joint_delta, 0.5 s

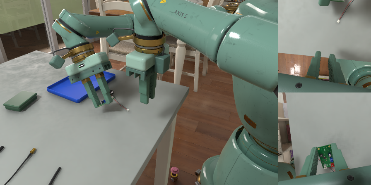R joints 109 5 -71 37 147 -122 19, 667 -27 46, -27 45 -85, 78 -42 -47, 29. L joints 125 17 -89 88 143 -118 63, 563 44 91, -1 0 -100, -74 -67 1, 18. Torso joints 118. Camera 702 463 371, -23 -82 -52, -97 26 2

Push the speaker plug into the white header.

R435577585525491554506471 L417312553269407471252500
